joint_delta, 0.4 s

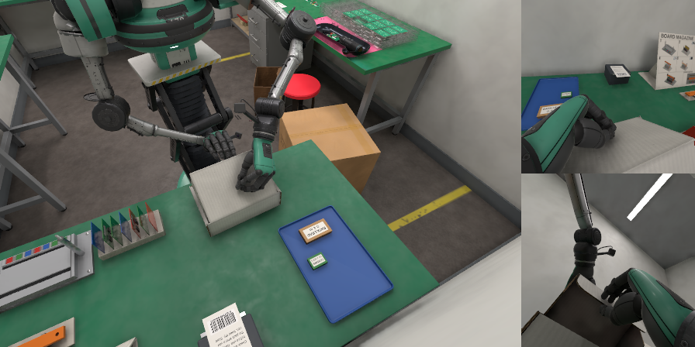R joints 11 16 -68 76 -115 -90 120, 414 -45 132, 99 -17 -1, 1 1 100, 9, tips 15 36 125, 22 59 126, 4 61 126, -13 60 120, -28 56 109. L joints 59 28 -81 86 54 -30 69, 519 -80 131, -14 -65 -74, -99 16 4, 0, tips 13 -42 124, 21 -49 125, 4 -51 125, -13 -56 123, -27 -54 110. Torso joints 353. Base. Camera 903 -268 692, -53 35 -77, 58 81 -3

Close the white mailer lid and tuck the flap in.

R453533526626605600417519t500490499i499512498m500509499r500509501l500514500 L493503500506495498507500t502494498i499502499m500501499r501505498l500502499 B500500500
